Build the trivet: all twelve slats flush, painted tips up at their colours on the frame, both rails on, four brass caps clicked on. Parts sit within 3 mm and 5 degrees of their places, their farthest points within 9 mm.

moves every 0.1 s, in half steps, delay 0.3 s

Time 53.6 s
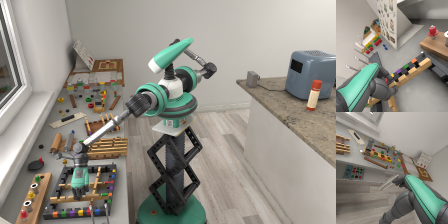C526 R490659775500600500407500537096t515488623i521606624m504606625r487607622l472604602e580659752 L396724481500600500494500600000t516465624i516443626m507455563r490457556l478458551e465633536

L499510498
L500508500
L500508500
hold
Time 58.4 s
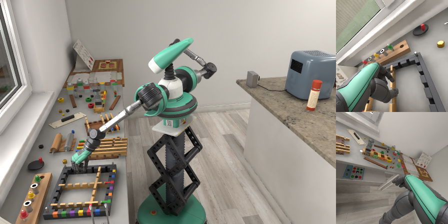C526 R490659775500600500407500537096t515488623i521606624m504606625r487607622l472604602e580659752 L387720527500600499593500536009t515470624i515436625m507457574r490459565l478461559e479622541

L502504612504568498500
L503502611502568499500
L504502613502568499500
L508502616502568499500
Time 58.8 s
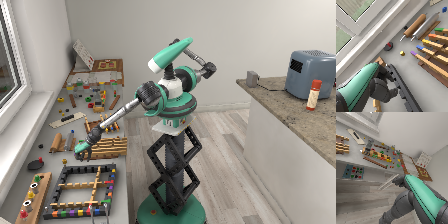C526 R490659775500600500407500537096t515488623i521606624m504606625r487607622l472604602e580659752 L386720550500600499599500489009t515470624i515436625m507457574r490460566l478461559e479623541

L511500618502568499500
L515500617500568500500
L519500617500568500500
L523500620502566499500
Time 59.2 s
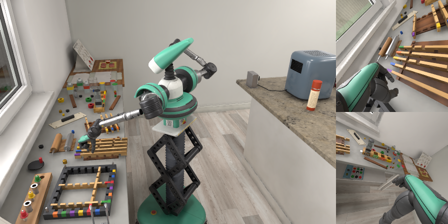C526 R490659775500600500407500537096t515488623i521606624m504606625r487607622l472604602e580659752 L388720573500600499582500443009t515470624i515436625m507457574r490460566l478461559e480637535

L524500621502566499500
L523504615500564500500
L518524586500548500500
L512540554500530500500
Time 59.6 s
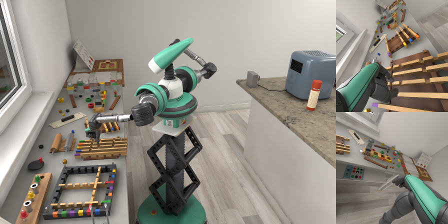C526 R490659775500600500407500537096t515488623i521606624m504606625r487607622l472604602e580659752 L392720598500600500546500411009t515470624i515436625m507457574r490460566l478461559e468645533

L507532523502514499500
hold
hold
L500498500500498500500
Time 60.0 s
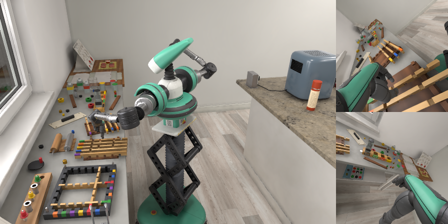C526 R490659775500600500407500537096t515488623i521606624m504606625r487607622l472604602e580659752 L396724617500600499511499401009t515470624i515436625m507457574r490460566l478461559e451650535

hold
L500500500
L499502498
L497510499
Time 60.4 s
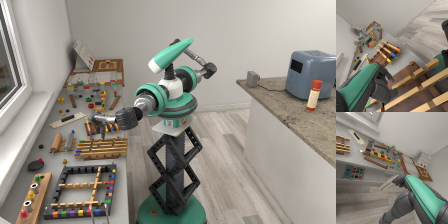C526 R490659775500600500407500537096t515488623i521606624m504606625r487607622l472604602e580659752 L396726617500600500510500400009t515470624i515436625m507457574r490460566l478461559e450651535

L496520502500502500500
L496524502
L496520502
L498518501
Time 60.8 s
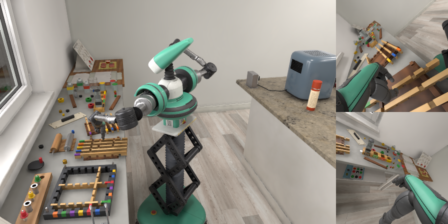C526 R490659775500600500407500537096t515488623i521606624m504606625r487607622l472604602e580659752 L396727618500600500510500400009t515470624i515436625m507457574r490460566l478461559e450651535

L500518500
hold
hold
L500500500
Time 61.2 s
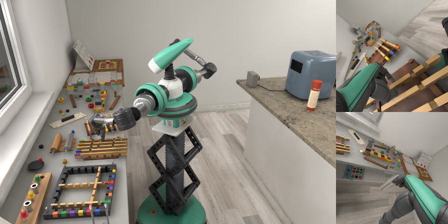C526 R490659775500600500407500537096t515488623i521606624m504606625r487607622l472604602e580659752 L395731618500600500509500400009t515470624i515436625m507457574r490460566l478461559e447652536

hold
Lt499497500i500503500
Lt500495500i501505500
Lt500495500
Lt500495500i500505500
Lt500495500i500505500
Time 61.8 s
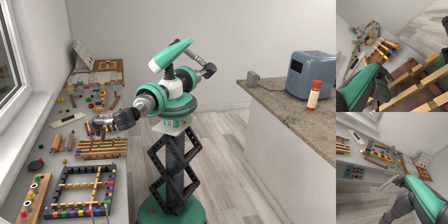C526 R490659775500600500407500537096t515488623i521606624m504606625r487607622l472604602e580659752 L395733618500600500509500400007t515469624i515437625m507457574r490460566l478461559e447652536

Lt500499500i500501500
Lt501495498i501505498m500500499r500500499
Lt501491496i502509496m500500497r500500497l501500497
hold
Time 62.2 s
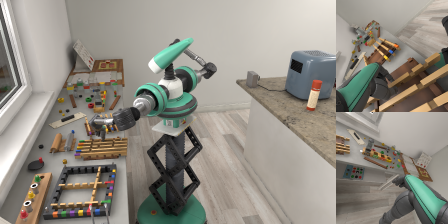C526 R490659775500600500407500537096t515488623i521606624m504606625r487607622l472604602e580659752 L395733618500600500509500400001t515465625i516441626m507457574r490460566l478461559e447652536

Lt500490497i501509497m500500497r500500497
Lm500500497r500500497l501499497
Lm500500497
L500496500m500500497r500500497l500500498
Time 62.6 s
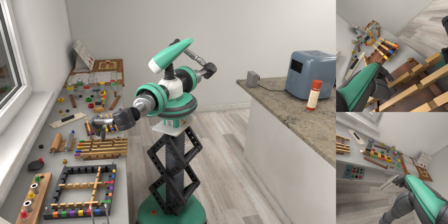C526 R490659775500600500407500537096t515488623i521606624m504606625r487607622l472604602e580659752 L395733618500600500509500400000t515464624i516442625m507457572r490460563l479461557e447652536

L500484500m500500497r500499497l500500498
L500470500
L500454500t501491497m500500497r500499498l500499498
L500444491500496500500
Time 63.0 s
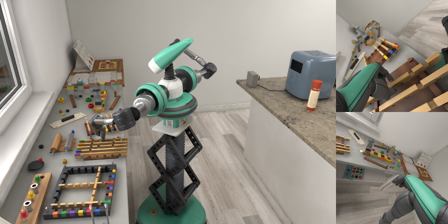C526 R490659775500600500407500537096t515488623i521606624m504606625r487607622l472604602e580659752 L395733618500600500509500400000t515463624i516442625m507456568r490460560l479460554e447652536

L495438456500482500500
L490442417500466500500m500499498r500499499l500499499e585482484
L487464387502456499500
L485486374502450499500
